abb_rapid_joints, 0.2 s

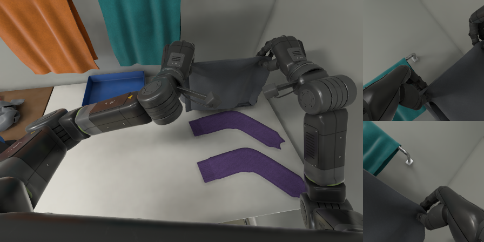R joints 18 23 -2 128 22 -59 10, 522 -220 1111, 70 15 -70, 69 15 71, 2, tips 16 35 124, 22 53 126, 7 52 127, -13 47 122, -27 49 110. L joints 54 23 -66 127 -13 -86 64, 487 -1 1112, 69 -12 -71, -70 12 -70, 3, tips 16 -33 124, 21 -52 126, 3 -50 126, -12 -48 122, -28 -88 110. Torso joints 353. Base. Head 3 56. Camera 70 -2 1433, 55 3 -83, 5 -100 0
T_ROB_R: MoveAbsJ [18.3,23.4,-2.3,128.3,22.0,-59.1,9.8], vmax, fine, tool0;
T_ROB_R: g_MoveTo 2.1;
T_ROB_R: Set_thumb [16.3,35.4,124.0];
T_ROB_R: Set_index [22.3,52.9,126.4];
T_ROB_R: Set_middle [7.2,52.2,127.3];
T_ROB_R: Set_ring [-12.8,47.5,122.0];
T_ROB_R: Set_little [-27.2,49.1,109.5];
T_ROB_L: MoveAbsJ [54.0,22.8,-65.8,126.7,-13.0,-85.6,64.0], vmax, fine, tool0;
T_ROB_L: g_MoveTo 3.1;
T_ROB_L: Set_thumb [16.0,-32.6,124.3];
T_ROB_L: Set_index [21.4,-51.5,126.0];
T_ROB_L: Set_middle [3.0,-50.0,126.0];
T_ROB_L: Set_ring [-12.4,-47.9,121.8];
T_ROB_L: Set_little [-27.5,-87.6,109.7];
Set_torso [353.2];
Set_base [0.0,0.0,0.0];
Set_head [3.0,55.9];

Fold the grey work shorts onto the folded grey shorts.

T_ROB_R: MoveAbsJ [18.4,23.3,-2.4,128.2,21.9,-59.1,9.9], vmax, fine, tool0;
T_ROB_R: g_MoveTo 0.0;
T_ROB_R: Set_thumb [19.3,69.8,107.1];
T_ROB_R: Set_index [18.6,30.3,115.5];
T_ROB_R: Set_middle [5.0,38.6,119.7];
T_ROB_R: Set_ring [-12.8,48.2,121.9];
T_ROB_R: Set_little [-27.1,49.1,109.5];
T_ROB_L: MoveAbsJ [53.9,23.1,-65.7,126.8,-12.8,-85.3,64.0], vmax, fine, tool0;
T_ROB_L: g_MoveTo 0.0;
T_ROB_L: Set_thumb [19.4,-67.8,107.7];
T_ROB_L: Set_index [18.5,-27.7,114.5];
T_ROB_L: Set_middle [4.9,-39.2,120.0];
T_ROB_L: Set_ring [-12.2,-47.6,121.7];
T_ROB_L: Set_little [-27.1,-88.8,109.7];
Set_base [0.1,0.4,0.0];
